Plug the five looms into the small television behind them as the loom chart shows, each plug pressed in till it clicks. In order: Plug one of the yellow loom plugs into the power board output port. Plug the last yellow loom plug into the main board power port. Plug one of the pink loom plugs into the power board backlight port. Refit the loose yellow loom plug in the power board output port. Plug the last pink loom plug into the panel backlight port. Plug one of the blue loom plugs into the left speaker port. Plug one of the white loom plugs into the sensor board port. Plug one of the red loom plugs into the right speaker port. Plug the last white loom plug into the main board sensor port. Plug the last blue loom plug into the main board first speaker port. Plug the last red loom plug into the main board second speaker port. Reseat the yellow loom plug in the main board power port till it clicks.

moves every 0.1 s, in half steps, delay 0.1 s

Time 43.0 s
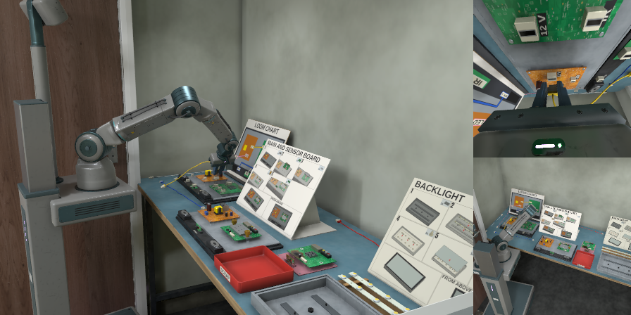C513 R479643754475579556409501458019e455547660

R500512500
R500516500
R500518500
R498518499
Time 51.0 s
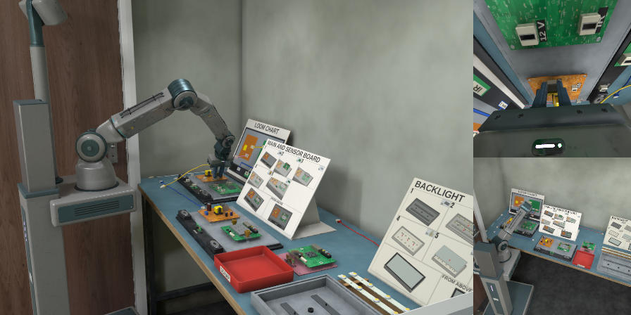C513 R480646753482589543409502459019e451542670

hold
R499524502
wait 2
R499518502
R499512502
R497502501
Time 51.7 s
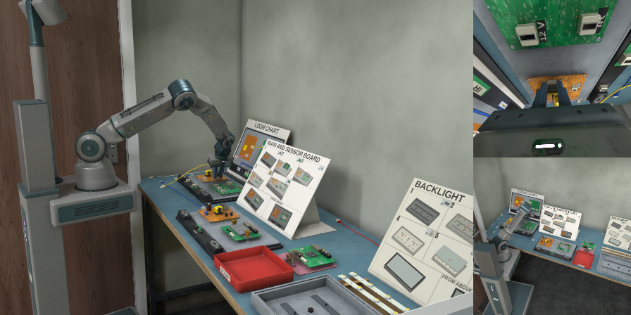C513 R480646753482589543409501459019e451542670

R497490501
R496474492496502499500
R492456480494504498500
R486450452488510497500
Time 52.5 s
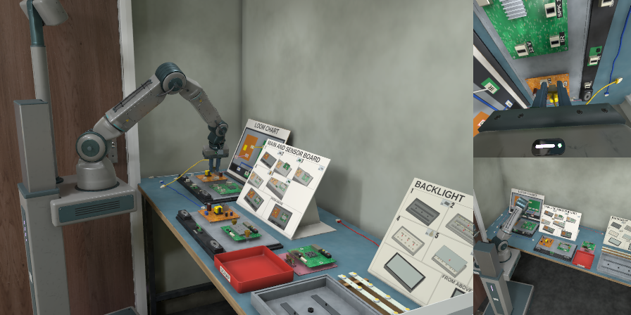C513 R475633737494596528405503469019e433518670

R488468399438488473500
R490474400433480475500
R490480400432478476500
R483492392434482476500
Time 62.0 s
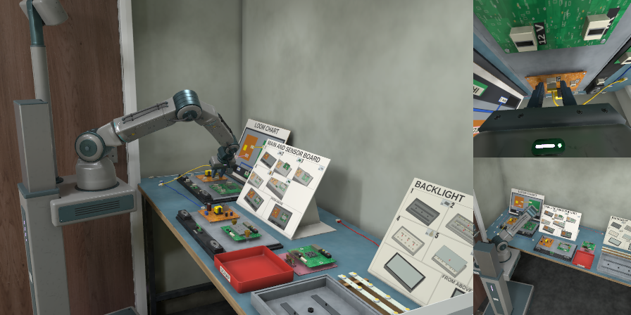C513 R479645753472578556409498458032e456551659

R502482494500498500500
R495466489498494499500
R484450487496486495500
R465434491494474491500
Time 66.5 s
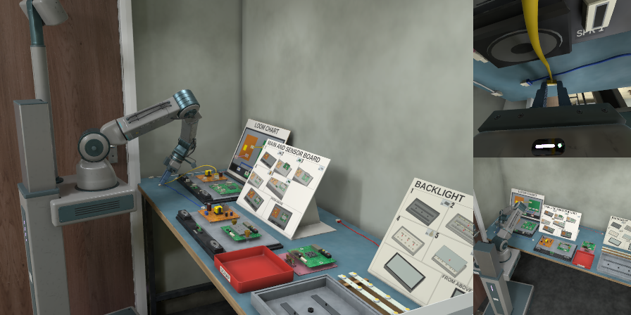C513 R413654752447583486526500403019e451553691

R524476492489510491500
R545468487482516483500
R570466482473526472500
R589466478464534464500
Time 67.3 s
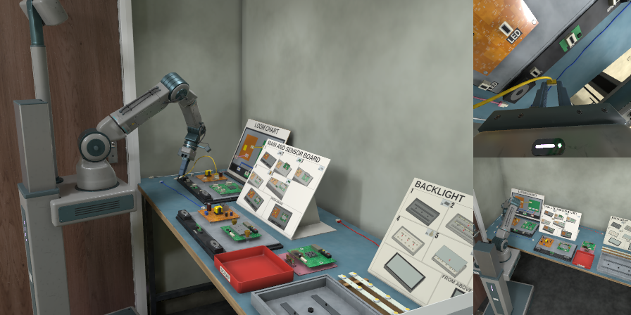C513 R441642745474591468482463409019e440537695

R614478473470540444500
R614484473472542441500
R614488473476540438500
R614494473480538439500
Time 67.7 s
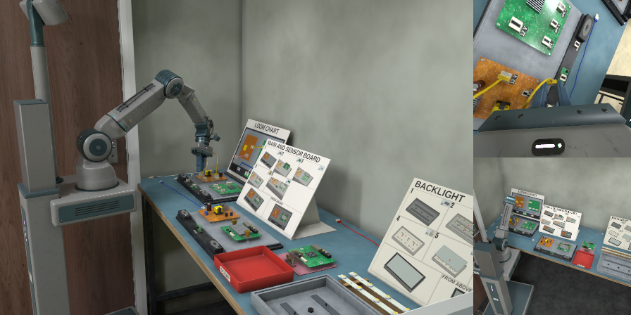C513 R464637740499589454442462428019e433534702

R613498471483538438500
R606502474487536441500e501536534
R588506479491530448500
R567512482493522460500
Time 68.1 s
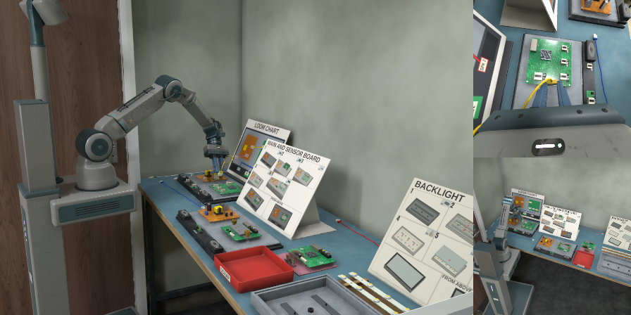C513 R486636735521579443414487450019e432538710

R541514489497512476500
R519512496499504487500
R507508497
hold
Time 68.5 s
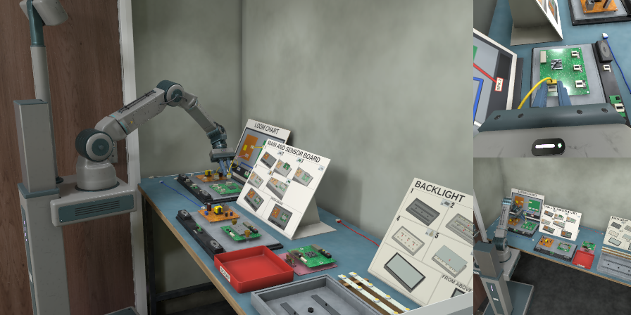C513 R494638733528574439409500458019e432544713

hold
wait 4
R501504503498502499500
R499508504
R499512504496500499500
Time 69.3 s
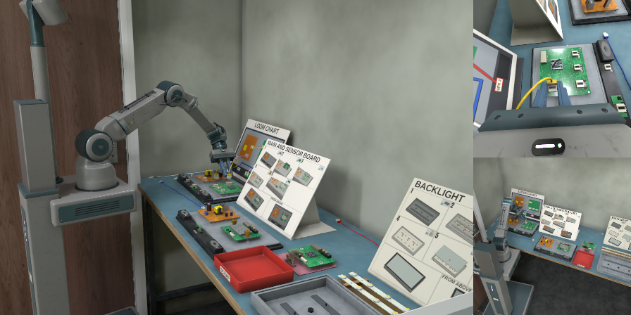C513 R494639734528574439409500458019e432544714

R499512502
R499512502
R499510502
R500510500
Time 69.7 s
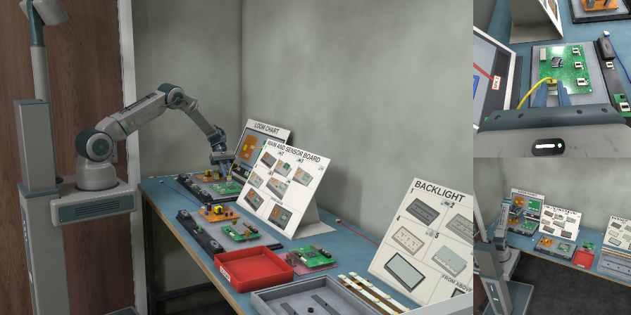C513 R494642734529573438409499458019e433547715

R500512500
R500516500
R500520500
R500526500
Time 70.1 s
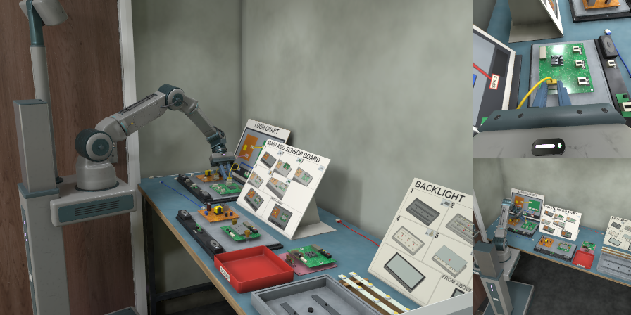C513 R494643734529572437409500458019e433548716

R500528500
R500522500
hold
R500522500503500502500
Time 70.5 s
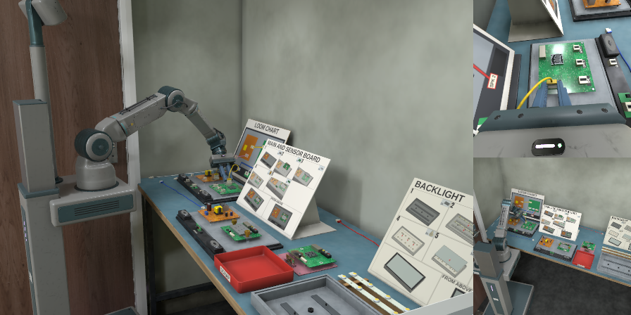C513 R494645734529571436409500458019e433550717

hold
hold
R498510499
R498502499
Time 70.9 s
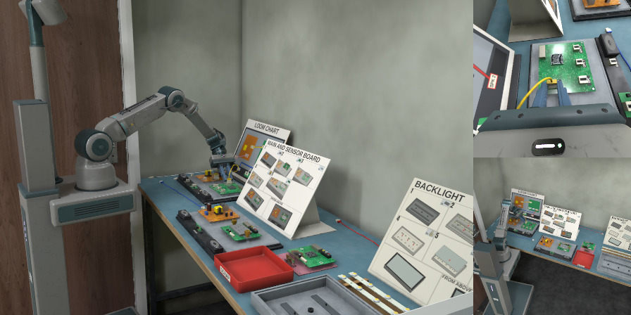C513 R494645734530571436409500458019e433550717

R498500499
R500500500502500501513
hold
hold
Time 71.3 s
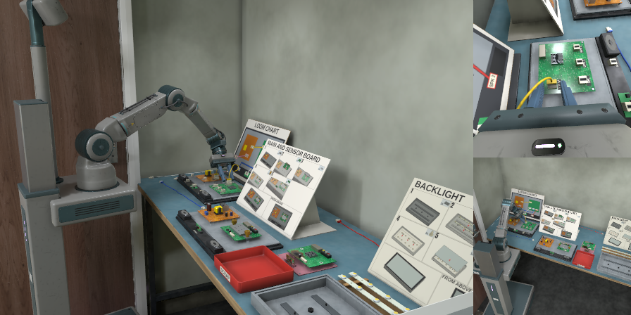C513 R494645734529573438409500458032e433549716

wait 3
R498492503
R496480507
R495458511
R495436511
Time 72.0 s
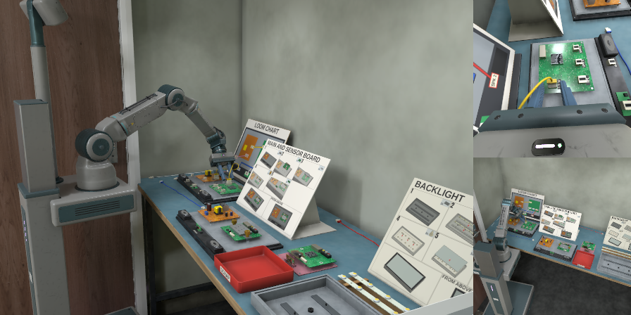C513 R494643735529573438409500458032e432548716

R498408506
R500388500500502500497
R499382497502506501500
R496390499506512502500
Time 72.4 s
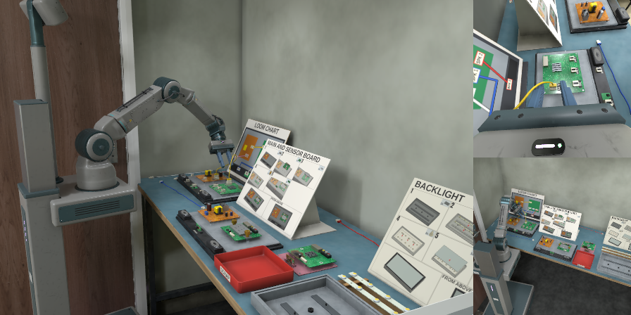C513 R493625736529573438409500458029e429539713

R481412511512524501500
R463438526514538500500
R447478544517554504500
R437502554517566504496
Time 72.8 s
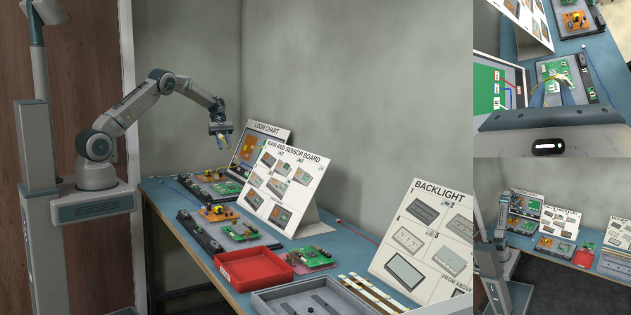C513 R489607738518578440404502474029e426532710

R425520558513570506500
R417532560508568506500
R413548562503562507500
R409558562497558508500e508548527
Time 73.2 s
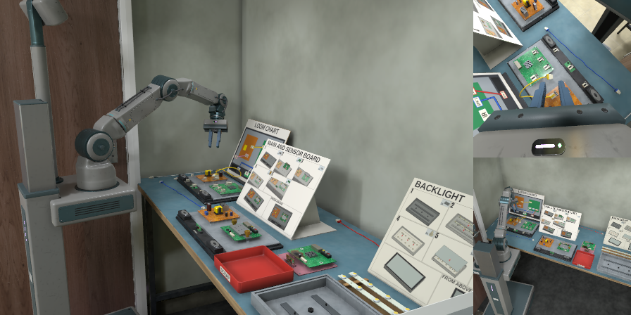C513 R474610750489583446402500520025e427540715

R404566561494556508500
R402570560493554510500
R401572562491550511500
R402574560488548511497
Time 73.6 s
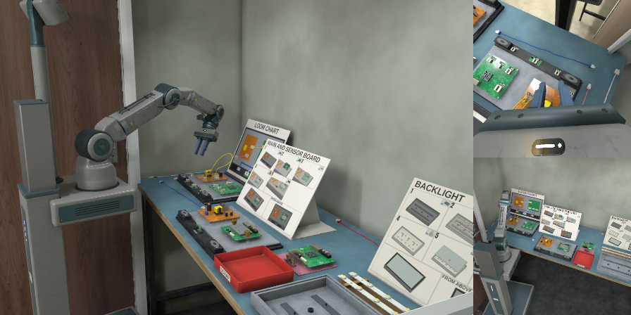C513 R455622763464581453418496557025e428549721

R405576557486544510497
R411576551486538510500
R426570542487530508500
R446558531490522508500
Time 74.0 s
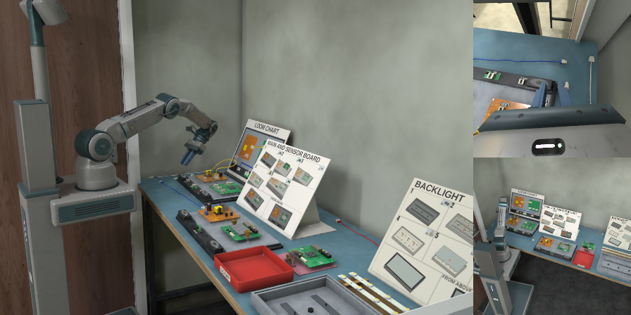C513 R435637774445573460439498579022e426560728

R468542519495514504500
R483526511
R495512504500502500500
hold
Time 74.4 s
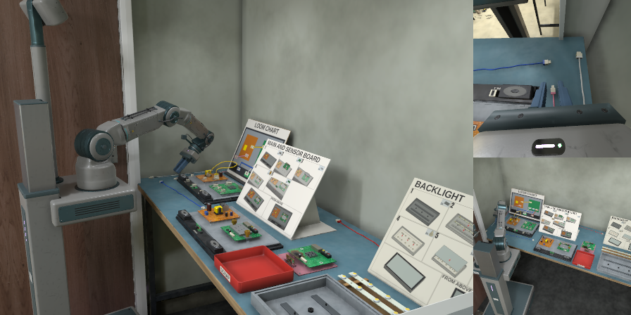C513 R427647779439570463448501586022e425568732

hold
hold
hold
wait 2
R501510498
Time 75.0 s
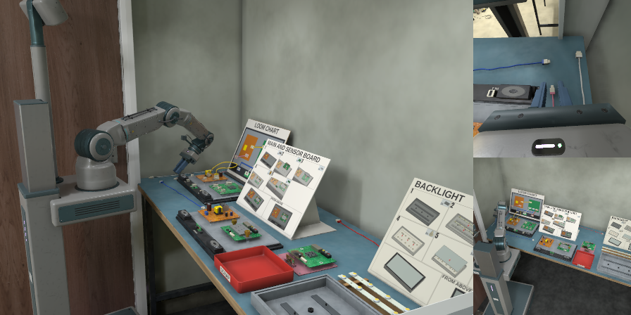C513 R427647779439570463449501586022e425568732

R501520498
R501528498
R501528498
R499524497
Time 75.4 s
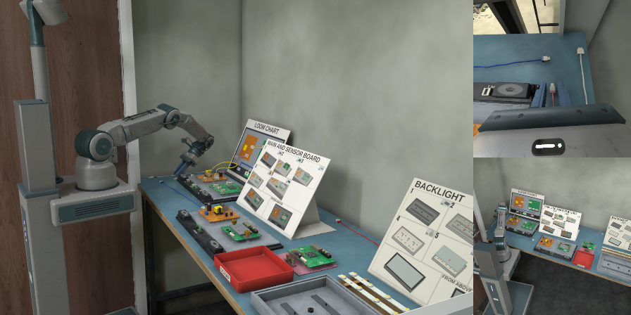C513 R427651779439569463449501586022e425571732

R501518498
R500508500
hold
hold
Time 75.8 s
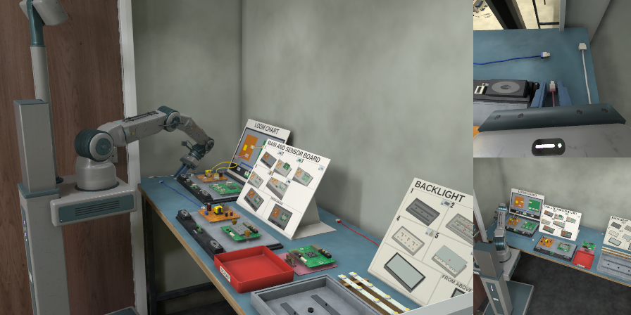C513 R427655779439570463449501586022e426573732

hold
R500500500500500500478
hold
hold
hold
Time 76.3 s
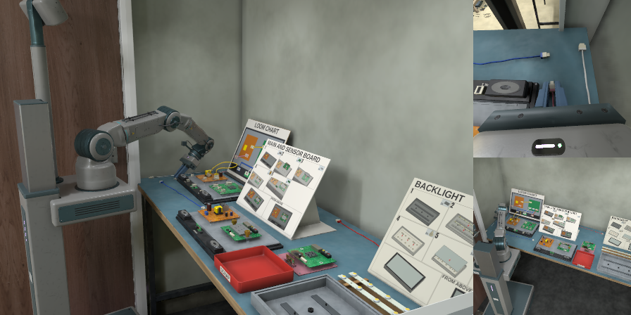C513 R427655779439570463449501586011e426573732

hold
hold
R501500498500500500514
hold
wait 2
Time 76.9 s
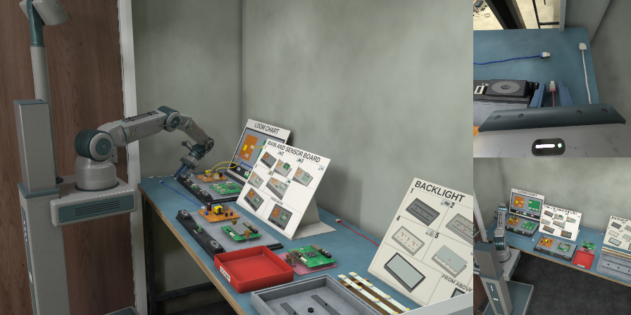C513 R427655779439570463449501586025e426573732

R500496500
R500488500
R504476498503500495500
R513462494507502486500
R524450489513502473500
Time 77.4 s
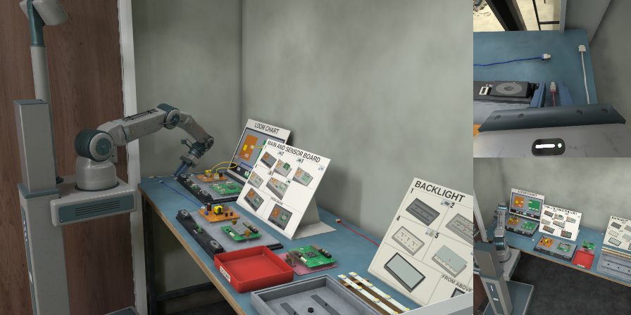C513 R428651779440572464449501586025e426570732

R535440483520502458500
R543436478527504446500
R551434474530504436500
R559442472531504434500
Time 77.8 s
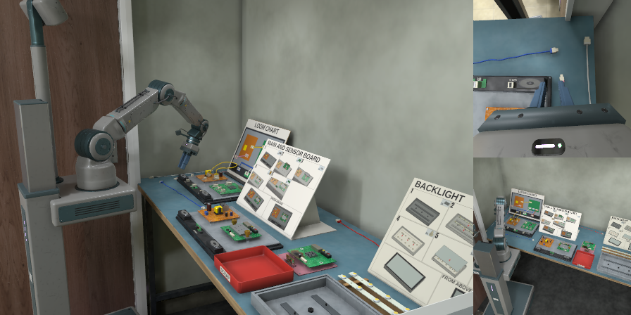C513 R436640775466591478451503587025e421544724

R568448473533504436500
R581462472533504440500
R594476471530504443500
R601494471527504448500
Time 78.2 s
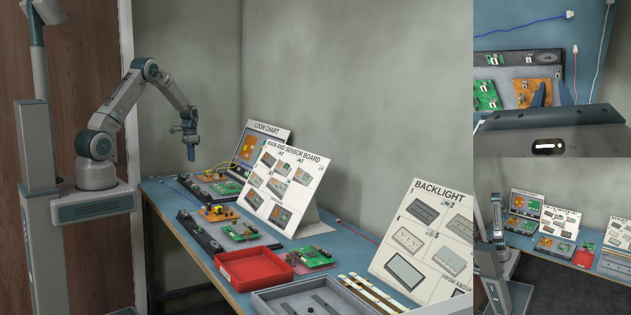C513 R451630769508600501455503589025e408519712

R599510477523504458500
R586522483518502469500
R569532490512502479500
R547536498506502487500
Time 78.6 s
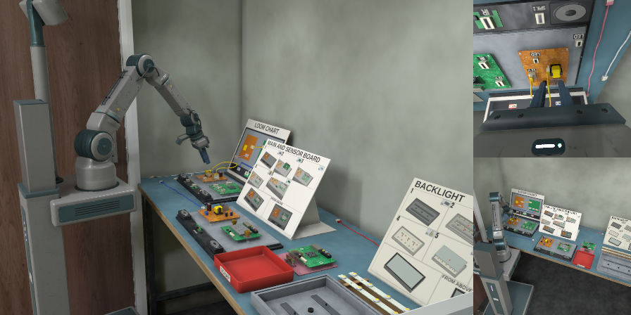C513 R469632765534593516458500591025e405516710

R528536504
R516530506
R509520504
R504512501
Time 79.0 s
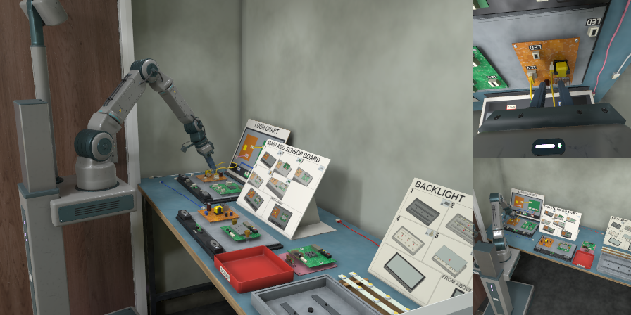C513 R475639765538591517458500591025e407521714

hold
hold
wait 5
R502500501500500500475
hold
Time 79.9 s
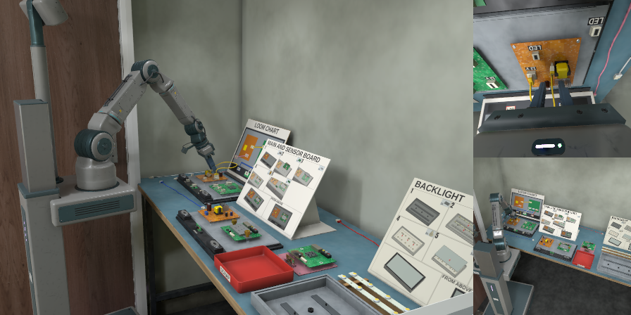C513 R475640765538591517458500591024e408522715

hold
hold
hold
hold
R497492498
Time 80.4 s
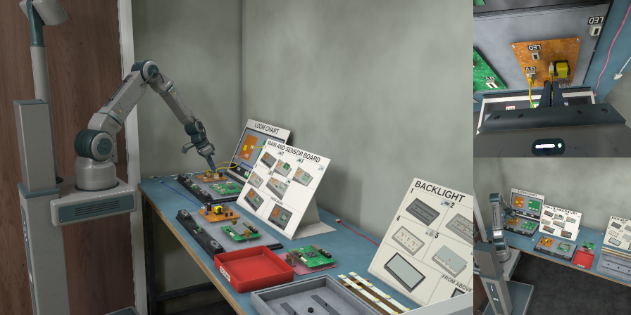C513 R476640766538591517458500591002e408522715

R492484494
R478472486498498503500
R464466474493496510500
R447458460487492516500
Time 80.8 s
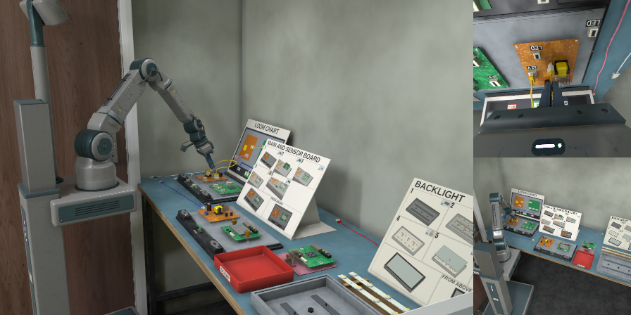C513 R474637764537591517458501591002e407520713

R433458446483490522500
R424468433481488526500
R426486424480488530500
R430508417481486533500
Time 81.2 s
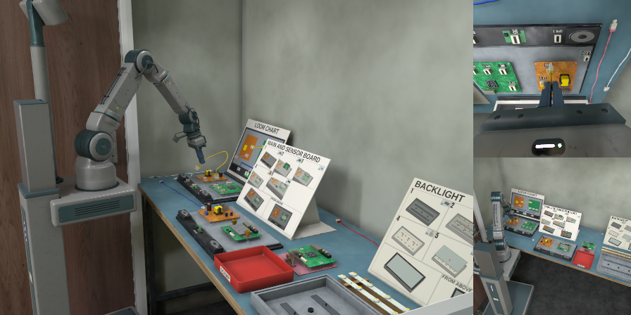C513 R461629754524597509452504587002e405511702

R438526413481486533500
R443542409481486533500
R445550409481488533500
R450554416483488529500
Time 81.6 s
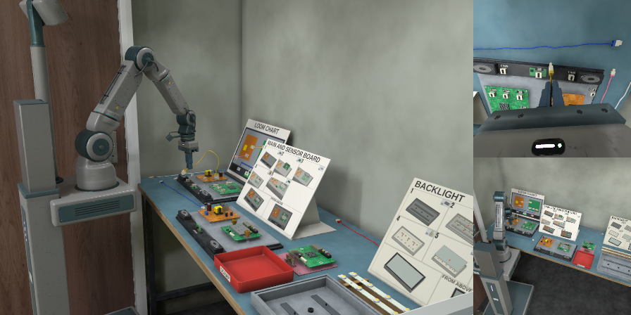C513 R448633736502600497442504582002e409509694

R457554428486490524500e544522491
R467550449491494518500e540524498
R474548466495496511500
R481542482
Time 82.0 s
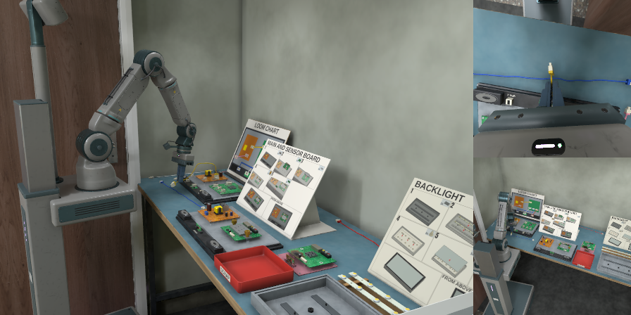C513 R439644721485598486437501577002e417513692

R487536491
R493526496500500500500
R495516497
hold
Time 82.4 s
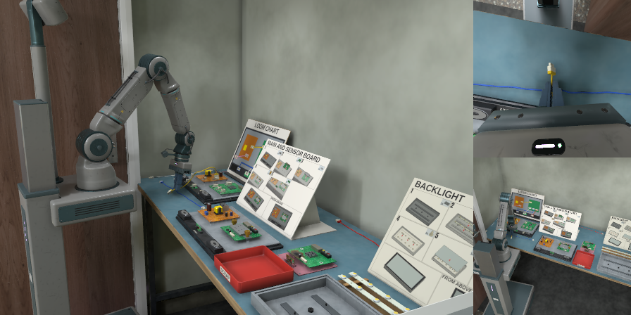C513 R436652719483597485436500577002e421517695

R497502501
hold
R500500500
hold
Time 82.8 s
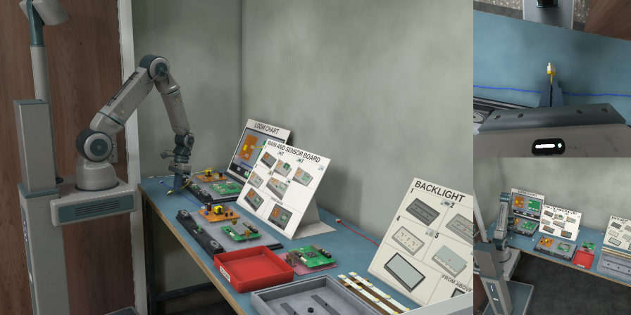C513 R435653719483597485436500577002e421517696

hold
hold
R500500500500500500534
hold
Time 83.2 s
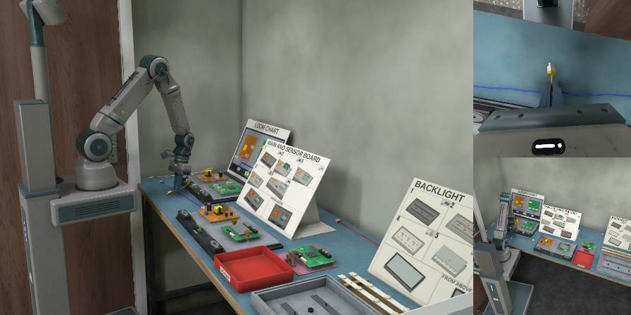C513 R435653719483597485436500577002e421517696

hold
hold
hold
hold
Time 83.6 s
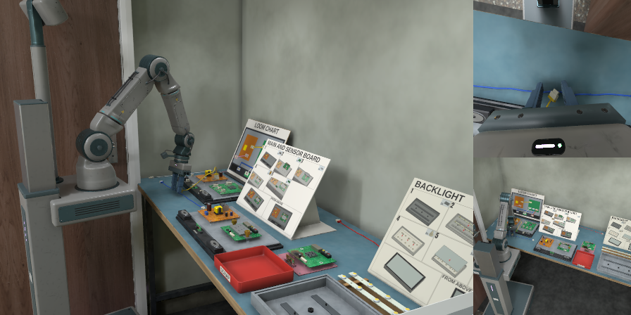C513 R435653719483597485436500577036e421517696

hold
hold
hold
hold
